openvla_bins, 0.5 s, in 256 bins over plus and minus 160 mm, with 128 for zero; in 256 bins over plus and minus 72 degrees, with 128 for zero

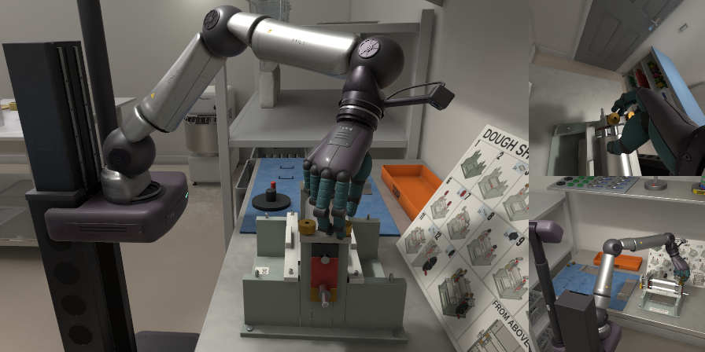R 111 64 556, 2 94 34, -61 28 -74, 52, tips 5 3 123, 24 71 126, 6 70 125, -10 40 66, -21 39 59. Base. Camera 439, -2 -94 -34

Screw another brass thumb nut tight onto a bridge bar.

128 128 128 128 128 128 84 140 147 130 128 128 128 128 128 128 128 128 128 128 128 128 128 128 128
